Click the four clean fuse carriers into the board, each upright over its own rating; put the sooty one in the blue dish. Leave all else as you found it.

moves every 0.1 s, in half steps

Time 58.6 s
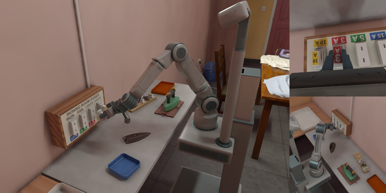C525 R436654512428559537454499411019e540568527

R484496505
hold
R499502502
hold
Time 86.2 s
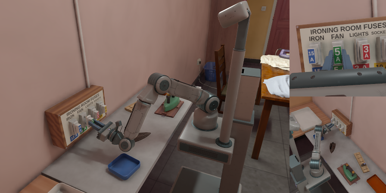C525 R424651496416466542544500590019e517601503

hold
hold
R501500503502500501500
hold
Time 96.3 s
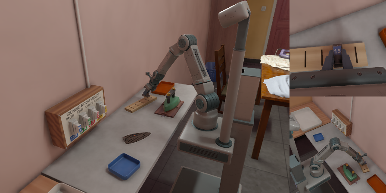C525 R499681646458582539567500574019e566568584

R489456467496496501500
R481476440493494502500
R477490413491492501500
R470494390491488503500
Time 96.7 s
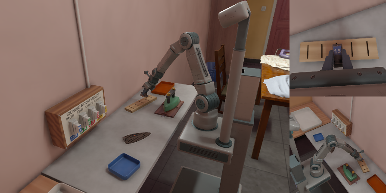C525 R495677631455584532564505577019e566563575

R466494376488486505500
R469496373488486505500
R467496370488484505500
R468494368488484505500
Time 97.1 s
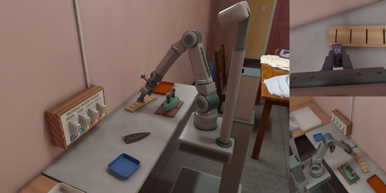C525 R488676603449584519554514583019e569560567

R470494369488484505500
R470496369488484505500
R470496369488484505500
R472496368487484507500
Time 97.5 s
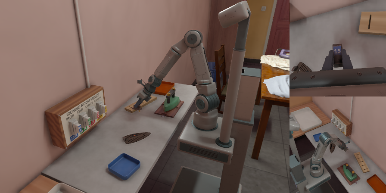C525 R482675574445583506544523587019e570558562

R472498368487486507500
R474498368487486507500
R473500366487486507500
R477502367485488508500
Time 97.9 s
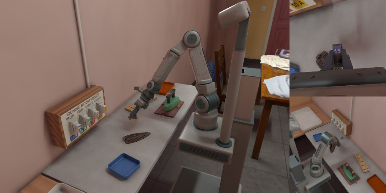C525 R477675544441580493534532588019e566559563

R477502365483488507500
R477502365483488507500
R480506364483490507500e424544541
R482508364482492509500e410562547
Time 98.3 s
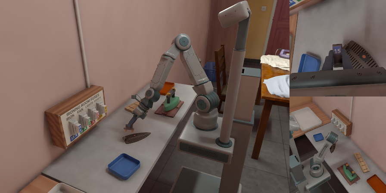C525 R473676515438575478525545586019e554566569

R484510365481492509500e397578541
R484512363479494508500e389592528
R485514361479496508500e383606511
R487516362478496510500e379628500
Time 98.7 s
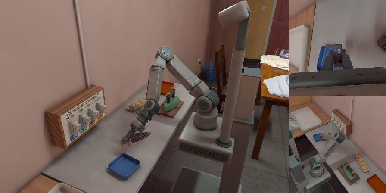C525 R470679484435567465518559579019e530585575

R490518367476498509500e382648490
R492518384479500506500e401646481
R493516408484500505500e428624469
R496510440488500505500e457582476
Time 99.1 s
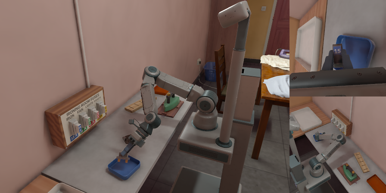C525 R468682461432559456515570570019e508614570

R499504468492500504500e479548487
R501502490
R501500496
hold
hold
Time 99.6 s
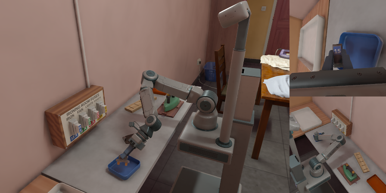C525 R468683458431557455515572568019e506621568

R498502499
R499508497
R497520495
R497532497
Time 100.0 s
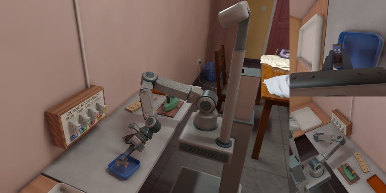C525 R467686457432557455514572568019e505622567

R498542499e487554502
R500542500e487574508
R500536500
R500524500
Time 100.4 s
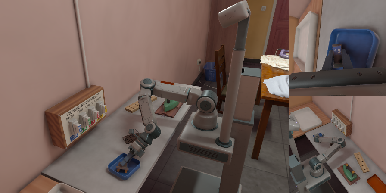C525 R467694457431557455514572568019e502634568

R502512501
hold
hold
R502504501503500499510
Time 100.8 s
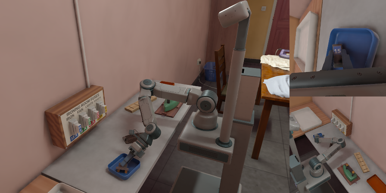C525 R467694457431556454515572567024e502636568

R502500501
R503492503
R506488508
R513480519
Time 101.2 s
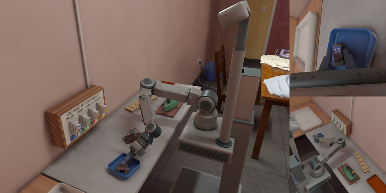C525 R468693459431557455515572568029e503634568

R519470527
R523464528
R521460526
R521450521
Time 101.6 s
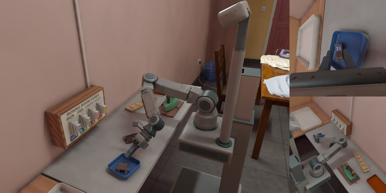C525 R473685464431557455515572568029e506628574

R520436517500500500531
R522424515
R525422514
R519436512
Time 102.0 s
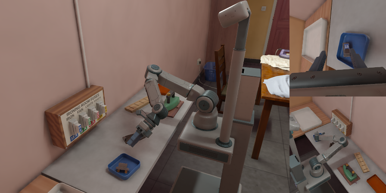C525 R478669468431557455515572568060e512615579

R512456508
R507476504
hold
R500498500
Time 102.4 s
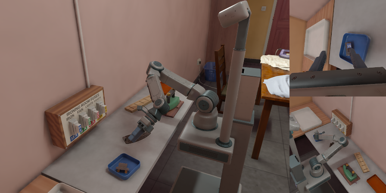C525 R479664469432557455515572568060e515610581

hold
hold
hold
hold
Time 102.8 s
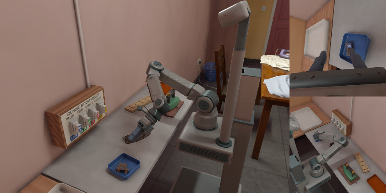C525 R479664469432557455515572568060e515610580

hold
hold
hold
hold
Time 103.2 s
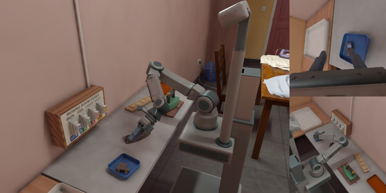C525 R479664469431557455515572568060e515610580

done
